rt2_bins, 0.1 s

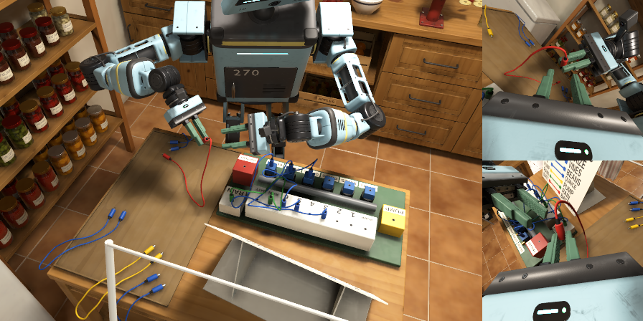R 490 -183 226, 59 53 -61, 67 -74 0, 13. L 500 -113 242, -8 -96 -28, -85 -7 51, 34. Base. Camera 1311 -75 1023, -68 0 -73, 0 100 1

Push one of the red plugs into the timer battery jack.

0 128 128 128 128 128 128 255 127 128 128 128 128 128 177 128 128 128
